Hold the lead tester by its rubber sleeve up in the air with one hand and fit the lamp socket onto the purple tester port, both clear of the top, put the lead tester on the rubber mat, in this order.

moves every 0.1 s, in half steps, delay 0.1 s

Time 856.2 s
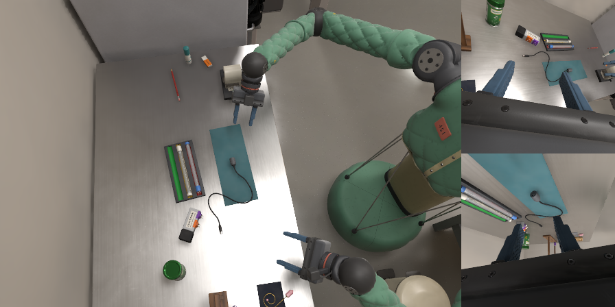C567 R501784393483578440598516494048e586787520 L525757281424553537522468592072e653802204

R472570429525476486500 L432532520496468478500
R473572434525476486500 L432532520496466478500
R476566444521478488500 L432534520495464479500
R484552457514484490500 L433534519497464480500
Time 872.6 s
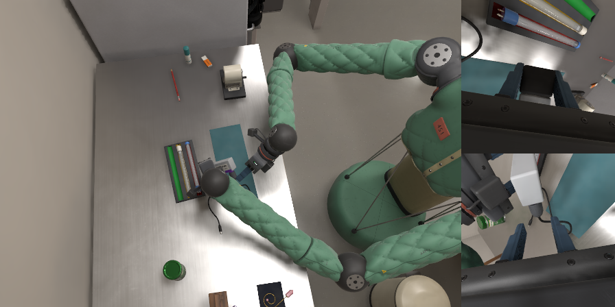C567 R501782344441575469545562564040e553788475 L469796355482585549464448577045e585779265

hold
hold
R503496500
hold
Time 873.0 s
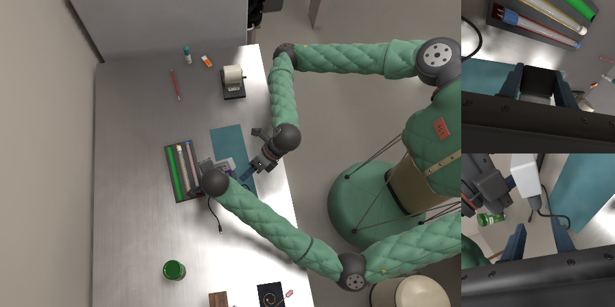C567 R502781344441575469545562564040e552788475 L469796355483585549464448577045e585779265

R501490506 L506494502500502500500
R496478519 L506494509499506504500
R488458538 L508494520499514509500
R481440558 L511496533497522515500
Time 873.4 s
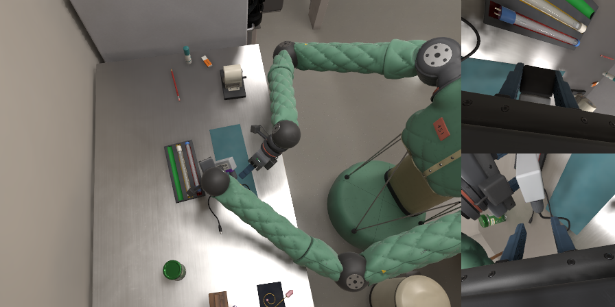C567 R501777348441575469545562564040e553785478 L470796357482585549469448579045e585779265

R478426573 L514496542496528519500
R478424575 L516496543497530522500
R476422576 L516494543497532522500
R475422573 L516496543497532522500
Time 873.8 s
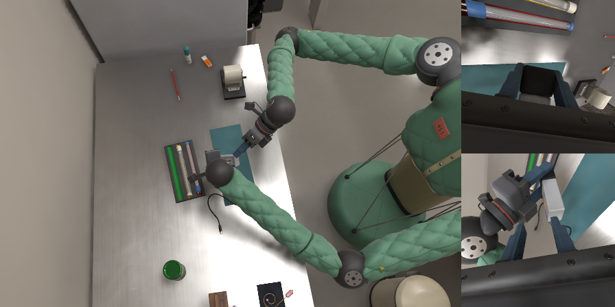C567 R496764361441575469545562564040e554778487 L472796365480584551491447584045e584779267

R474422575e513464541 L516498546497532522500
R477424574e513470536 L515498545495532521500
R480432567 L515498545494532523500
R487448550 L515498545495532524500
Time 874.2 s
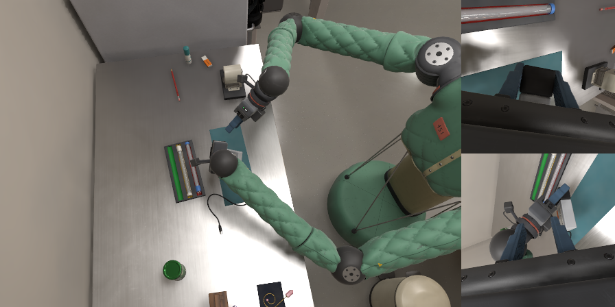C567 R491749377441575469545562564040e557769497 L474797375479582553519451585045e584780269

R493470527 L515502545495530524500
R497484510 L515502545495530524500
L515502545494532523500
L516504543494532523500e496510534
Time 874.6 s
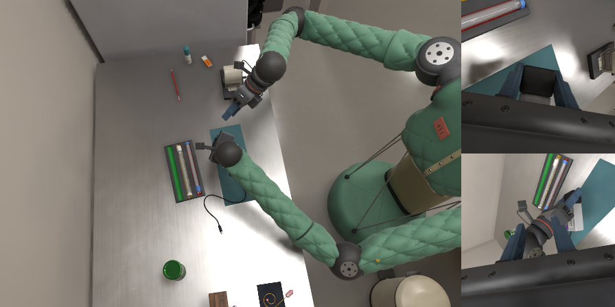C567 R489744382441575469545562564040e559766501 L477798385477581555549461578045e583781274

L514506542494530523500
L516510543494530525500
L514512542494530525500
L515516540493530524500
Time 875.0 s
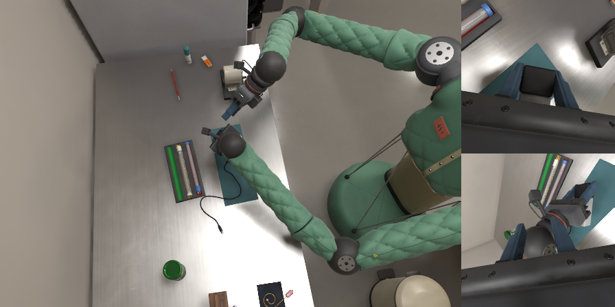C567 R489744383441575469545562564040e559765501 L479800393476579556568473568045e583783276

L515518538493530524500
L513522536493528524500
L512528531494526523500
L510532527495524521500
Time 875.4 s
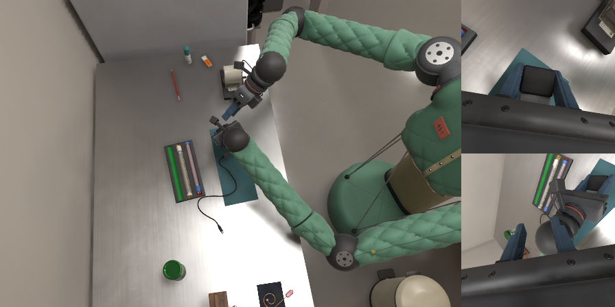C567 R489744382441575469545562564040e559765501 L482805402474578557584489553045e582784279

L508534520496520517500
L505532513497512510500
L505526506498506506500
L504516501
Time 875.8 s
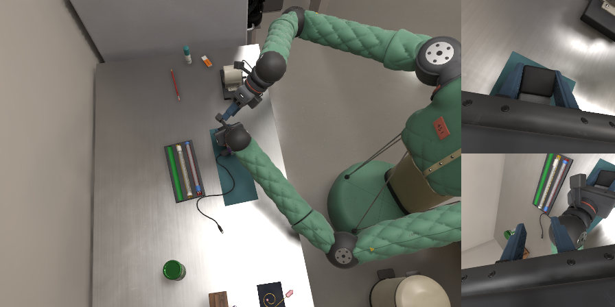C567 R489744382441575469545562564040e559765501 L483814406473576558591500542045e584788282

L503506500
hold
hold
hold
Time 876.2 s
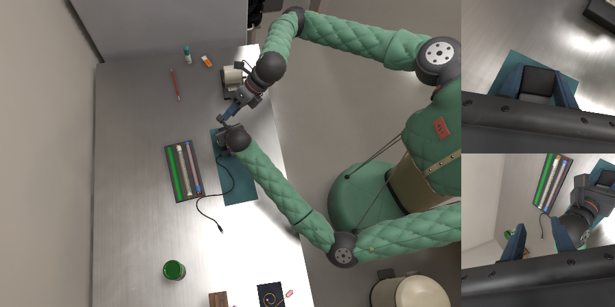C567 R489744382441575469545562564040e559765501 L483815406473576558591500542045e584789282

hold
hold
L503496495
hold
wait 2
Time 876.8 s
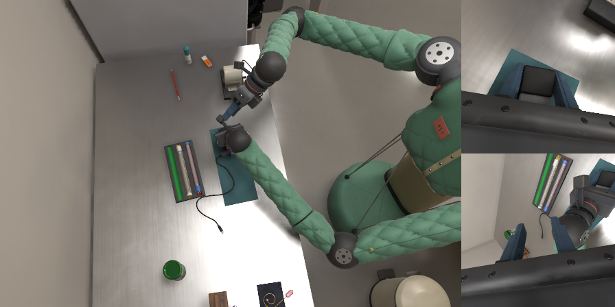C567 R489744382441575469545562564040e559765501 L483815405473577558591500542045e584789281

L503496500500500500527
hold
hold
hold
hold
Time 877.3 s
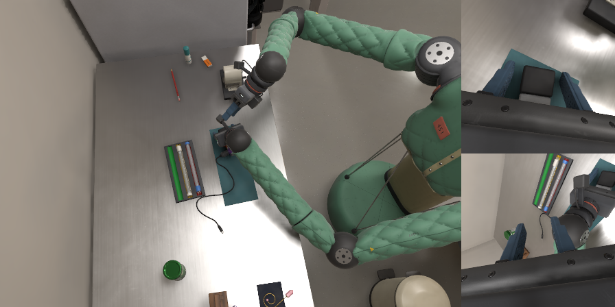C567 R489744382441575469545562564040e559765501 L483815405473577558591500542072e584789281

L502486497
L505472493
L509446487
L512424479
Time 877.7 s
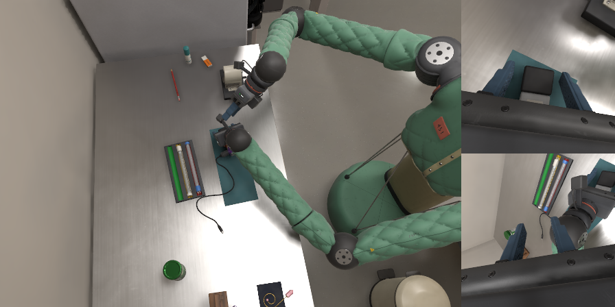C567 R489744382441575469545562564040e559765501 L483810404473577558591500542072e583786280

L515412472
L517414466
L516432470
L513452478e497490493
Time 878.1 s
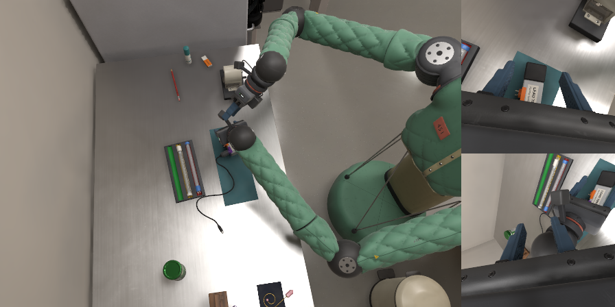C567 R489744382441575469545562564040e559765501 L486795399473577558591500542072e582781274

L509474487
hold
hold
hold
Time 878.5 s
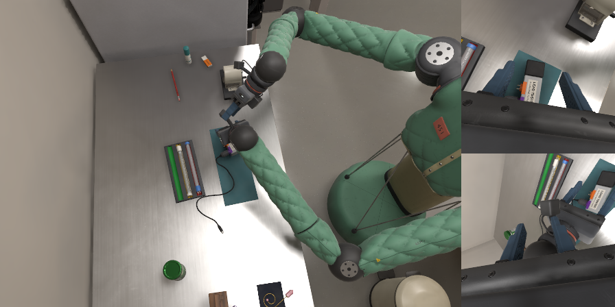C567 R489744382441575469545562564040e559766501 L487791397473577558591500542072e582779272

hold
hold
hold
hold
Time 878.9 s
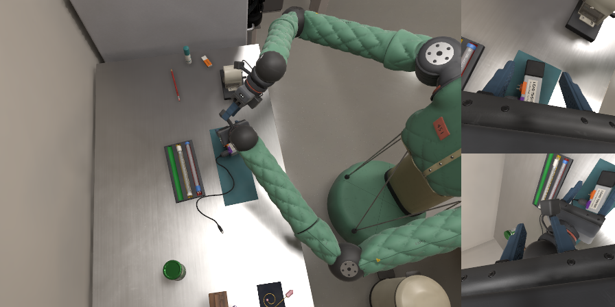C567 R489744382441575469545562564040e559766501 L487791397473577558591500542072e582779272

hold
hold
hold
hold
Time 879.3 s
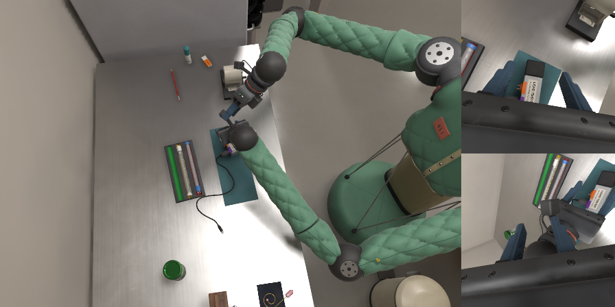C567 R489744382441575469545562564040e559766501 L487791397473577558591500542072e582779272

done
